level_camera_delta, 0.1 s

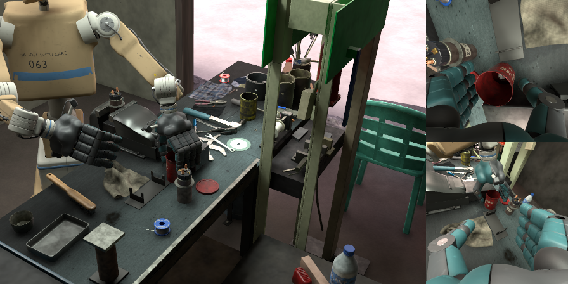R -336 887 1377, 81 50 30, 46 -25 -85, 100, tips 0 -65 180, 43 61 183, 14 61 183, -14 61 183, -43 61 183. L -110 1015 1495, 14 96 -26, -70 28 66, 99, tips 0 64 180, 43 -61 184, 14 -61 184, -14 -61 184, -43 -61 184. Camera 1094, 1 53 85, 100 -2 0

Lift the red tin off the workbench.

R500500500500500500499t500501500i500500500m500500500r500500500l500500500 L500500500500500500479t500488500i500512500m500512500r500512500l500512500
